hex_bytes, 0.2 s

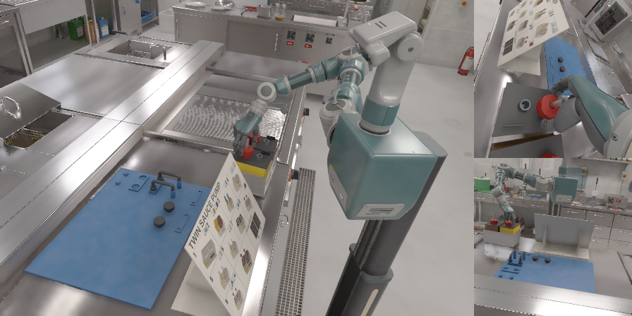R 94 718 1118, 1 100 0, -69 1 -73, 62, tips 15 8 125, 23 85 126, 6 85 126, -10 40 66, -22 39 59. Base. Camera 892, 5 57 82, 100 -8 0

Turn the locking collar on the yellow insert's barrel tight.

7F87FC7FA7FE8102E75A1800800800800800800800800800800800800800800800800800800
